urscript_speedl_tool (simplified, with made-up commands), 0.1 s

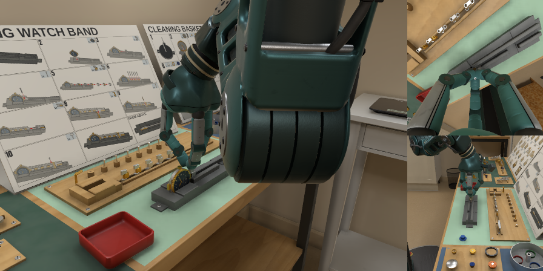R -16 235 515, 0 100 0, 98 0 -20, 0, tips 0 -8 152, 7 4 152, -8 4 152. Base. Camera 295, 1 35 94, 100 -3 0

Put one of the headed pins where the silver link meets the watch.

speedl(in_tool([0.003, -0.002, 0.010, 0.00, 0.00, 0.00]), a=5)
rq_move(255)
set_thumb([0.000, 0.000, 0.000])
set_index([0.000, 0.000, 0.000])
set_middle([0.000, 0.000, 0.000])
set_base([0.000, 0.000, 0.00])
